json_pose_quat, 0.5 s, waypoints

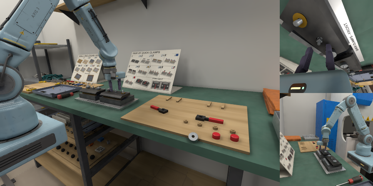R 483 -67 78, 1 0 -100, -91 41 0, 37. Base. Camera -60 -630 267, 79 55 -28, 56 -83 -6
{"arm": {"position": [0.483, -0.067, 0.078], "rotation": [0.004, -0.544, 0.839, 0.000], "gripper": 0.037}, "base": [0.000, 0.000, 0.000]}

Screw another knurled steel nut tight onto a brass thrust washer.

{"arm": {"position": [0.470, -0.036, 0.078], "rotation": [0.004, -0.544, 0.839, -0.001]}, "base": [0.000, 0.000, 0.001]}
